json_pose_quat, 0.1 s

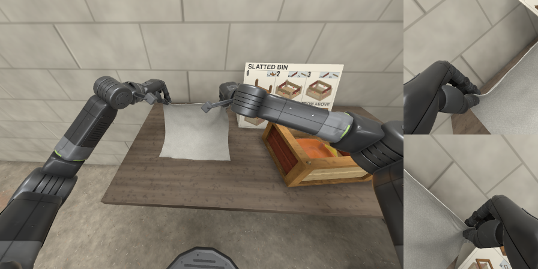R 648 -61 167, 49 -2 -87, 85 22 48, 0, tips 16 42 124, 24 51 126, 3 45 124, -10 43 56, -22 42 51. L 660 179 168, 43 -21 -88, -82 30 -48, 0, tips 16 -39 125, 25 -49 125, 6 -47 126, -11 -43 56, -22 -42 51. Base. Head 3 35. Camera 164 5 467, 71 4 -71, 5 -100 -1
{"right": {"position": [0.648, -0.061, 0.167], "rotation": [0.207, 0.606, 0.753, 0.150], "gripper": 0.000, "thumb": [0.016, 0.042, 0.124], "index": [0.024, 0.051, 0.126], "middle": [0.003, 0.045, 0.124], "ring": [-0.010, 0.043, 0.056], "little": [-0.022, 0.042, 0.051]}, "left": {"position": [0.660, 0.179, 0.168], "rotation": [0.123, -0.549, 0.798, -0.216], "gripper": 0.000, "thumb": [0.016, -0.039, 0.125], "index": [0.025, -0.049, 0.125], "middle": [0.006, -0.047, 0.126], "ring": [-0.011, -0.043, 0.056], "little": [-0.022, -0.042, 0.051]}, "base": [0.000, 0.000, 0.000], "head": [0.050, 0.618]}

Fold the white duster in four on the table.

{"right": {"position": [0.648, -0.061, 0.168], "rotation": [0.206, 0.606, 0.754, 0.150], "thumb": [0.017, 0.062, 0.116], "index": [0.021, 0.039, 0.121], "middle": [0.005, 0.037, 0.119]}, "left": {"thumb": [0.017, -0.063, 0.116], "index": [0.020, -0.037, 0.120], "middle": [0.005, -0.037, 0.119]}, "head": [0.052, 0.617]}
